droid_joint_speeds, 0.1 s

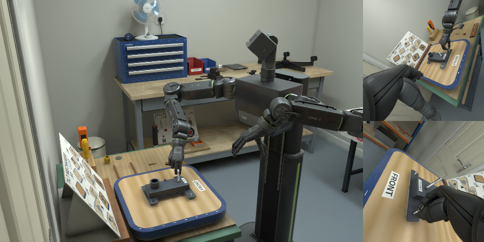R joints 82 50 -104 115 51 -43 35, 491 -107 111, 7 -4 -100, 70 71 2, 3, tips 13 32 105, 20 49 105, 5 47 105, -8 35 51, -18 34 46. L joints 126 79 -109 123 105 -63 0, 431 252 330, 0 0 -100, -71 70 0, 81, tips 13 10 103, 18 -89 104, 3 -90 105, -11 -90 102, -24 -88 86. Torso joints 729. Base. Camera 1275 1001 890, -55 -75 -36, -81 59 -1

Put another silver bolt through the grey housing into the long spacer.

[-0.05, -0.02, 0.00, -0.04, -0.05, 0.03, 0.01, 1.00, 0.000, 0.000, 0.000, 0.000, 0.000, 0.000, 0.000, 0.000, 0.000, 0.000, 0.000, 0.000, 0.000, 0.000, 0.000, 0.00, 0.00, 0.00, 0.00, 0.00, 0.00, 0.00, 0.00, 0.000, 0.000, 0.000, 0.000, 0.000, 0.000, 0.000, 0.000, 0.000, 0.000, 0.000, 0.000, 0.000, 0.000, 0.000, 0.000, 0.000, 0.000, 0.00]
